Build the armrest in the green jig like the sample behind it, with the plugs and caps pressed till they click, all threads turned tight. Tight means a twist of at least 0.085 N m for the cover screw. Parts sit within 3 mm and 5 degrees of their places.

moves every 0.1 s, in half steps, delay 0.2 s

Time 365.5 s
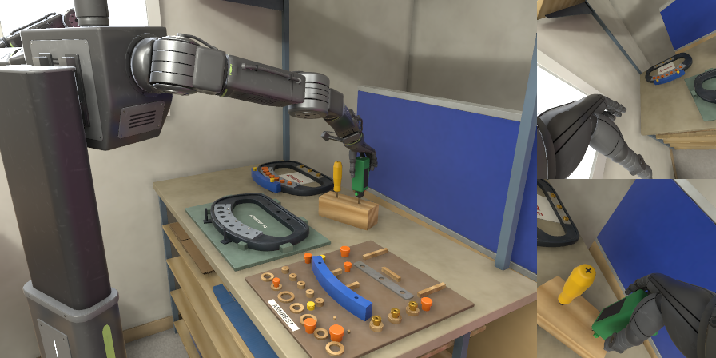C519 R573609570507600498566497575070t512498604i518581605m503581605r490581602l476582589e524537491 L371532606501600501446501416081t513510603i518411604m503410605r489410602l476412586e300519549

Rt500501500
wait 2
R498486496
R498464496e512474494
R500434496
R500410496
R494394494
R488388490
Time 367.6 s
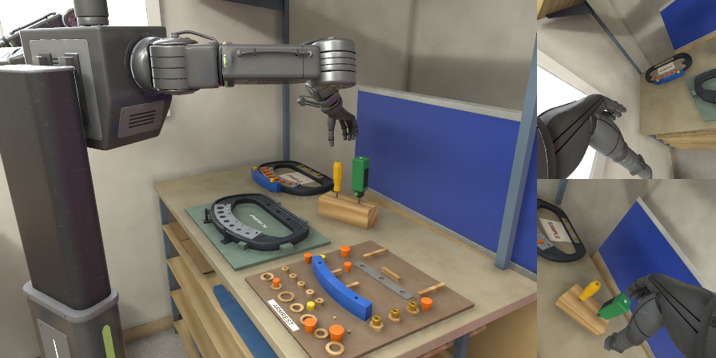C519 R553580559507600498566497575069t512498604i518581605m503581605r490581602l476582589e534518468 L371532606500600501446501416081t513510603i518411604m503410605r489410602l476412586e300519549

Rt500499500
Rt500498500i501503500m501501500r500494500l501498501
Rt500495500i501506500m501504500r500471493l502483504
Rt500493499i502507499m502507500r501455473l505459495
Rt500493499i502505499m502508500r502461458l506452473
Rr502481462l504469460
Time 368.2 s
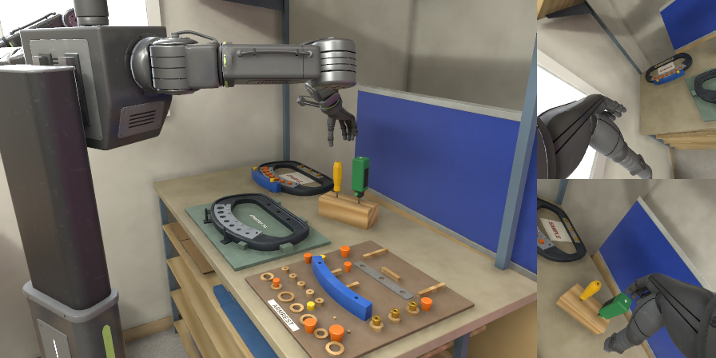C519 R553580559507600498566497575079t512494604i519587605m504584606r490554596l478564593e534518468 L371532606501600501446501416081t513510603i518411604m503410605r489410602l476412586e300519549

Rr501495478l501490465
Rr500499495l500500485
Rr500500498l500501495
R503502484500504500500t500505501i500491501m500495500r500500498l500500498
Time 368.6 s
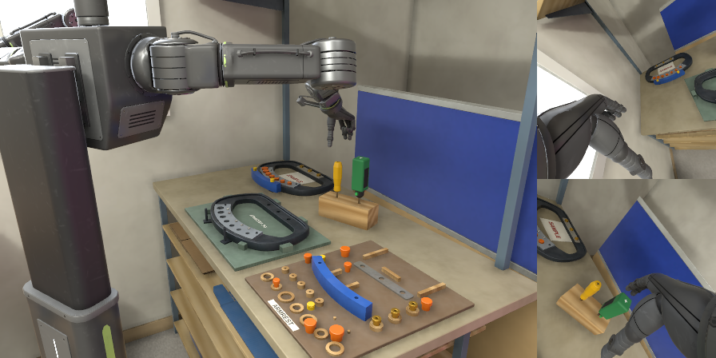C519 R553580559507600498566497575080t512489603i520589604m506589606r492534558l482532553e534518468 L371532606501600501446501416081t513510603i518411604m503410605r489410602l476412586e300519549

R509510462502514502500t500511501i500485501m500489500
R516520435502524504500t500511501i500486501m500489500r500500498
R525530409504534506500t500513500i500488500m500489500
R530536389504542506500t500512500i500488500m500488500
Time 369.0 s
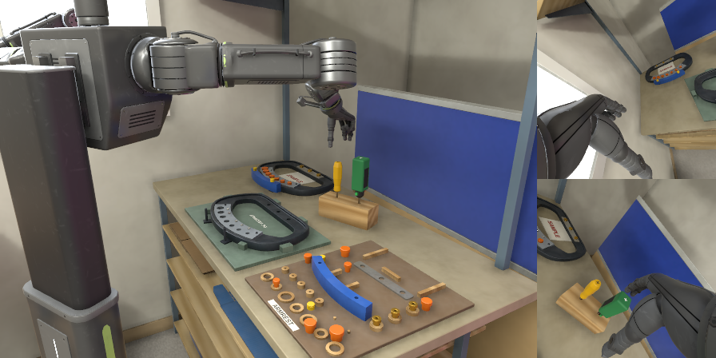C519 R554581556506600498569497573071t512496604i520578605m506583606r492534556l482532550e534519465 L371532606501600500446501416081t513510603i518411604m503410605r489410602l476412586e300519549

R535542377504548508500t500513500m500488500
R535542373504550506500t500506500i500495500m500489500
R535546371502550506500t500505500i500498500m500495500
R535546369502550504500t500503500m500497500
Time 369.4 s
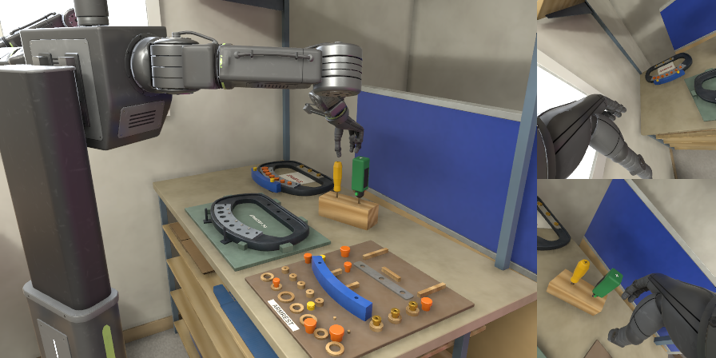C519 R559588538502600500585499553042t512511604i520565605m505567606r492534556l482532550e534521453 L371532606501600501446501416081t513510603i518411604m503410605r489410602l476412586e300519549

R535550367500552502500t501508499i499495499m500496499r500500499l501500499
R535550369500552500500t500501500i500499500m500499500r500499500l501500500
R535552369500552500500t500501500r500500501
R535554369500550500500i500502500r500500501
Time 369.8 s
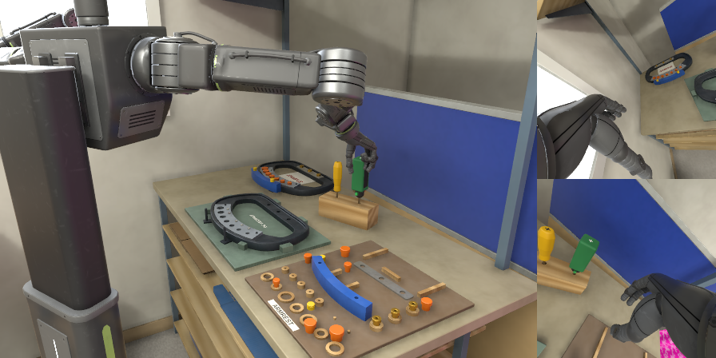C519 R564594521500600500595500532034t513516604i520562605m505563605r492534555l482532550e533523441 L371532606501600501446501416081t513510603i518411604m503410605r489410602l476412586e300519549

R535556369498550500500t500499500
R535556369498550500500i500501500
R535558369498552500500
R535560367500552500500
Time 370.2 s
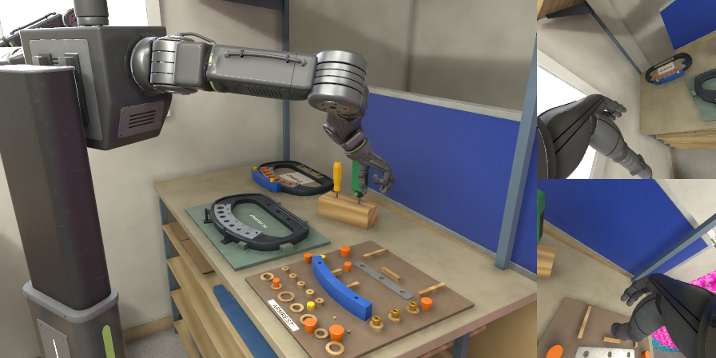C519 R570604498500600500600500502036t512515604i520563605m505564606r492534556l483532550e530524433 L371532606501600501446501416081t513510603i518411604m503410605r489410602l476412586e300519549

R535560369500552500500
R535562369500550500500
R535562371498548500500
R535564371498546500500
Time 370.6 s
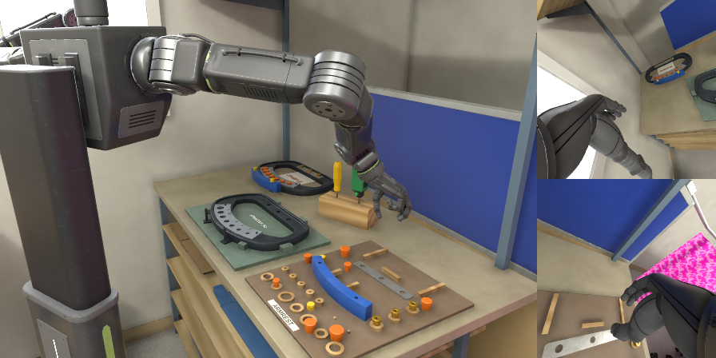C519 R575612481500600500597500477036t512515604i520564605m505564606r492534556l483532550e528524428 L371532606501600501446501416081t513510603i518411604m503410605r489410602l476412586e300519549

R535566371498544498500e502510506
R533566375500544498500
R530564385500542498500
R526560405500536500500
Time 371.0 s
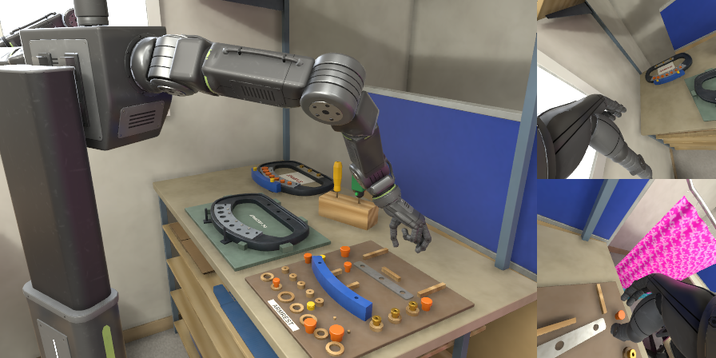C519 R581623461499600500589501454036t512515604i520564605m505564606r492534556l483532550e528526429 L371532606501600501446501416081t513510603i518411604m503410605r489410602l476412586e300519549

R516556435498530500500
R509546464498520500500
R503528482498512498500
hold
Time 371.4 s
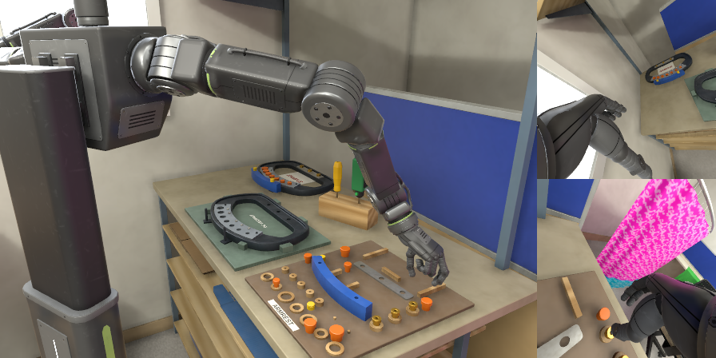C519 R585633447499600500578501437036t512515604i520564605m505564606r492534556l483532550e529531433 L371532606500600501446501416081t513510603i518411604m503410605r489410602l476412586e300519549

R498504496
hold
hold
R498498500
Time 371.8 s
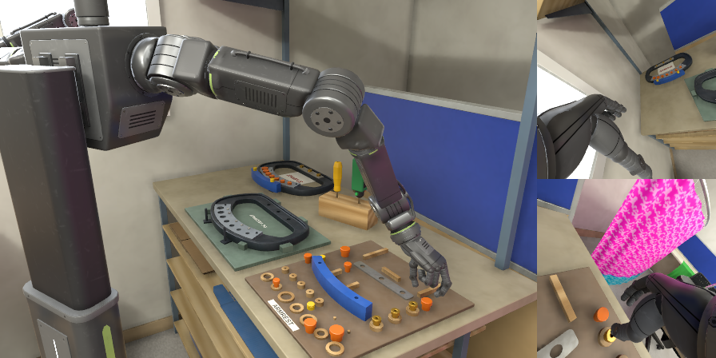C519 R585635446500600500576500435036t512515604i520564605m505564606r492534556l483532550e529532434 L371532606500600501446501416081t513510603i518411604m503410605r489410602l476412586e300519549

R502508504
R506524510
R509538514
R509542514502500500500
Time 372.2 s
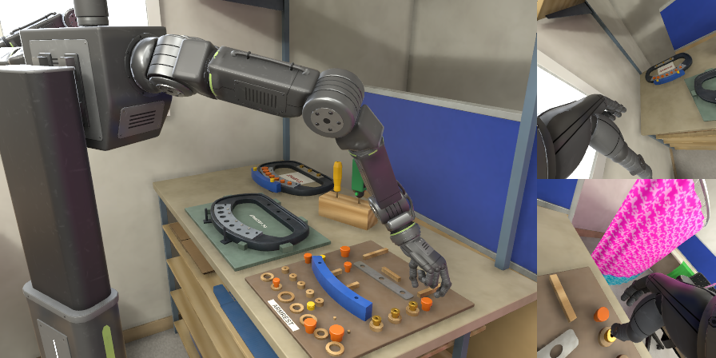C519 R586637447500600500576500435036t512515604i520564605m505564606r492534556l483532550e530533436 L371532606500600501446501416081t513510603i518411604m503410605r489410602l476412586e300519549

R506540510
R504536506
R500528502
R500518500500500500500
